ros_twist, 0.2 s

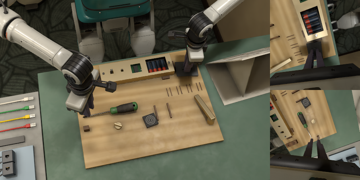R 532 -179 952, 0 0 -100, 85 -52 0, 18. L 376 221 834, 0 0 -100, -99 16 0, 11. Base. Camera 957 -140 1904, -43 12 -89, 21 98 3

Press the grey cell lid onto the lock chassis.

right_twist: {linear: {x: 0.000, y: 0.000, z: 0.000}, angular: {x: 0.00, y: 0.00, z: 0.00}}
right_gripper: {position: 0.018}
left_twist: {linear: {x: 0.000, y: 0.000, z: 0.000}, angular: {x: 0.00, y: 0.00, z: 0.00}}
left_gripper: {position: 0.000}
cmd_vel: {linear: {x: 0.000, y: 0.000}, angular: {z: 0.00}}
